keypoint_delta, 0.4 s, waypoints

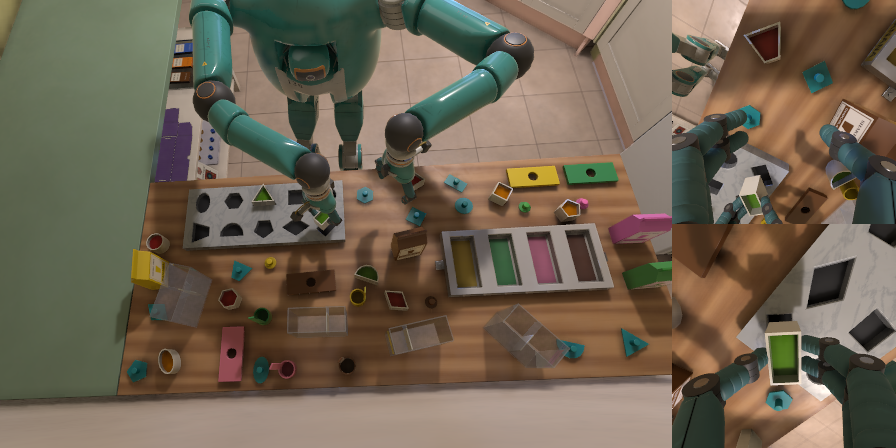R -84 902 368, 1 100 -1, -73 1 68, 26, tips 0 -22 145, 12 22 146, -12 22 146. L 98 845 420, 2 100 2, 50 1 -87, 70, tips 0 44 145, 12 -44 147, -12 -43 146. Base. Camera 1841, -5 93 35, 100 6 0

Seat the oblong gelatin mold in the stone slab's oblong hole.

R502504498488500510509499491t500515495i500489497m500489497 L501500500496500504501500496t500500500i500500500m500499500
